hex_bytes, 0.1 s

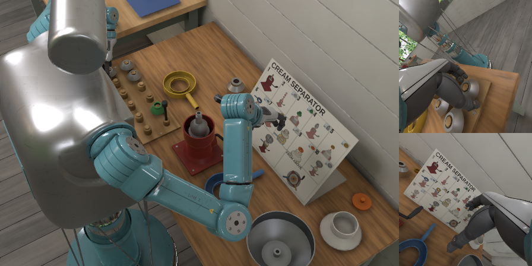R 170 1043 792, 0 100 0, 86 0 51, 96, tips 15 -12 123, 21 106 124, 4 106 125. L -387 1307 1320, 0 100 -3, 1 3 100, 64, tips 15 -7 125, 21 -86 125, 4 -86 125. Base. Camera 1333, -1 80 61, 100 1 0

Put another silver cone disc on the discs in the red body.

80080080080080080000080080080080080080080080080080580480880080080054A800800800800800800800800800800800800
